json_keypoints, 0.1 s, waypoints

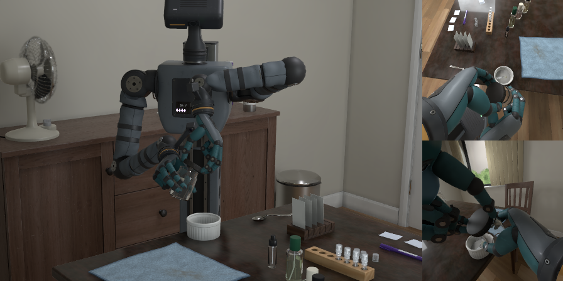R 467 36 110, 54 61 -59, 84 -42 34, 41, tips 17 17 124, 24 72 125, 7 75 125, -10 44 56, -22 42 51. L 440 56 172, 30 -47 -83, -27 -88 40, 50, tips 15 -15 124, 24 -80 125, 6 -80 125, -10 -43 55, -22 -41 51. Camera 2169 300 641, -97 -11 -23, -12 99 1
{"right": {"points": [402.1, -37.0, 180.0, 440.9, 48.6, 99.4, 492.4, 22.8, 120.0], "thumb": [17.0, 17.1, 124.0], "index": [24.5, 71.8, 125.3], "middle": [7.3, 74.7, 124.8], "ring": [-9.9, 44.1, 56.0], "little": [-22.0, 41.7, 50.6]}, "left": {"points": [403.7, 111.9, 271.9, 430.3, 25.1, 186.1, 449.1, 86.2, 158.4], "thumb": [15.1, -15.2, 124.4], "index": [23.8, -79.7, 125.3], "middle": [5.5, -80.1, 125.0], "ring": [-10.0, -43.4, 55.5], "little": [-21.7, -41.4, 50.7]}}

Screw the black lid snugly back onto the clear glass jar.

{"right": {"points": [401.8, -37.3, 179.5, 447.2, 45.5, 102.0, 486.0, 26.0, 117.5], "thumb": [16.9, 52.9, 113.0], "index": [22.6, 57.6, 121.6], "middle": [6.3, 57.8, 117.1], "ring": [-10.4, 42.6, 56.0], "little": [-21.4, 41.3, 51.0]}, "left": {"points": [400.9, 109.9, 265.9, 431.5, 28.5, 178.9, 446.6, 76.4, 156.7], "thumb": [18.6, -51.8, 113.3], "index": [21.9, -59.1, 121.3], "middle": [5.3, -60.2, 119.1], "ring": [-10.4, -42.8, 55.5], "little": [-21.1, -40.9, 51.5]}}
